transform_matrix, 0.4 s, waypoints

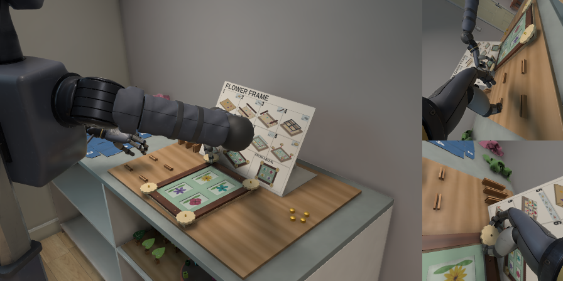R 582 -259 60, 0 0 -100, 87 49 0, 51, tips 15 12 124, 24 77 125, 6 80 125, -11 42 56, -22 42 51. L 500 2 76, 45 -36 -82, 4 92 -38, 48, tips 15 -15 124, 23 -78 125, 6 -79 125, -10 -40 66, -21 -39 60. Base. Camera -574 -769 748, 82 36 -44, 38 -93 -5
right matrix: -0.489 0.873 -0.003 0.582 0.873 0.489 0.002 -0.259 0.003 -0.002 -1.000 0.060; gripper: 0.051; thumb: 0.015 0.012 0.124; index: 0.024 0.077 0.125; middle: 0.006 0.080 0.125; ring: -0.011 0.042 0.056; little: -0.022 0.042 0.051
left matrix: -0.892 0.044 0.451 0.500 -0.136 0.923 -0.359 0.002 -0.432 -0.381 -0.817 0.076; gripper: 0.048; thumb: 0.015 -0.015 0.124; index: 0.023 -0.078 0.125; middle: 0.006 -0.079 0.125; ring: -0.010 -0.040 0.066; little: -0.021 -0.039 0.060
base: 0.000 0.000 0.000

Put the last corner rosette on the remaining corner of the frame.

right matrix: -0.490 0.872 -0.002 0.583 0.872 0.490 0.001 -0.259 0.002 -0.001 -1.000 0.055; gripper: 0.036; thumb: 0.016 0.024 0.123; index: 0.023 0.070 0.124; middle: 0.006 0.075 0.124; ring: -0.011 0.043 0.056; little: -0.021 0.041 0.052
left matrix: -0.892 0.044 0.451 0.499 -0.136 0.923 -0.359 0.002 -0.432 -0.381 -0.817 0.076; gripper: 0.049; thumb: 0.016 -0.014 0.124; index: 0.024 -0.079 0.125; ring: -0.010 -0.040 0.065
